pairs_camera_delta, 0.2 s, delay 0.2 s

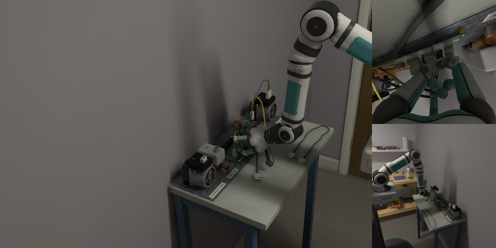R 220 78 1674, -58 21 78, -65 -70 -29, 39, tips 0 28 100, 16 0 143, 16 22 108, -17 22 108, -17 -6 144. Base. Camera 1010, -9 -85 -52

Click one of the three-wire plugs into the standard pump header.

position x=+3 y=+4 z=+1 rotation rx=-0.2 ry=+0.0 rz=+0.0 grip=-1 index index_x=-13 index_y=-1 index_z=-7 middle middle_x=+0 middle_y=+0 middle_z=+1 ring ring_x=+1 ring_y=+0 ring_z=+1 little little_x=+9 little_y=-1 little_z=-4 | base forward=+0 left=+0 turn_left=+0.0
